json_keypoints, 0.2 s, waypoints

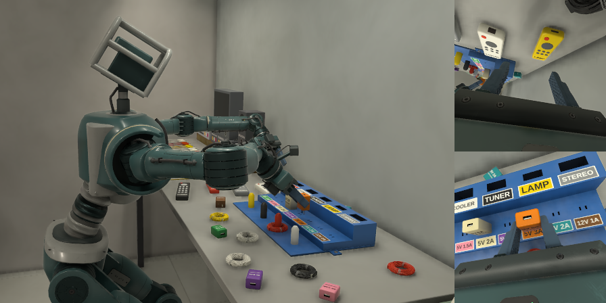R 490 -256 86, 71 -1 -70, -1 -100 0, 35. L 632 226 80, 15 -71 -68, 98 21 1, 71. Base. Camera -103 -1349 463, 31 93 -19, 95 -32 2
{"right": {"points": [403.9, -255.3, 169.4, 490.0, -228.6, 85.6, 489.3, -283.5, 85.4]}, "left": {"points": [614.0, 312.1, 162.4, 676.8, 235.6, 80.7, 588.1, 217.0, 80.2]}, "base": [0.0, 0.0, 0.000]}

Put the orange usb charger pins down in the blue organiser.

{"right": {"points": [405.4, -255.1, 168.8, 491.1, -245.3, 84.7, 490.8, -266.5, 84.7]}, "left": {"points": [615.2, 312.7, 161.1, 677.7, 236.1, 79.3, 589.0, 217.6, 79.0]}, "base": [23.3, 3.0, 0.004]}
